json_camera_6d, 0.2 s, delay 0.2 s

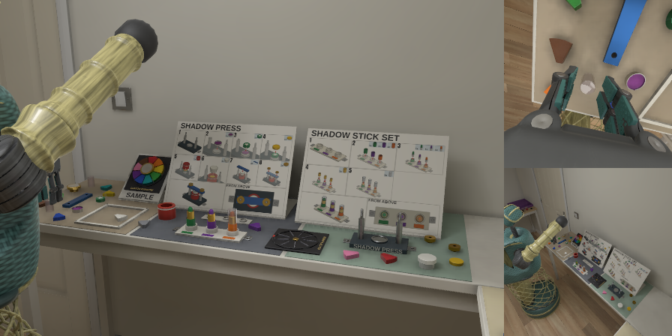R -666 94 1691, 0 96 26, 95 9 -31, 46. Base. Camera 584, -1 -96 -27
{"arm": {"position": [-0.666, 0.094, 1.691], "rotation": [0.326, -0.249, 0.912, 0.945, 0.089, -0.314], "gripper": 0.046}, "base": [0.000, 0.000, 0.000]}

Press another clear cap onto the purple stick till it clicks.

{"arm": {"position": [-0.666, 0.111, 1.696], "rotation": [0.326, -0.250, 0.912, 0.945, 0.089, -0.313], "gripper": 0.046}, "base": [0.000, 0.000, 0.000]}
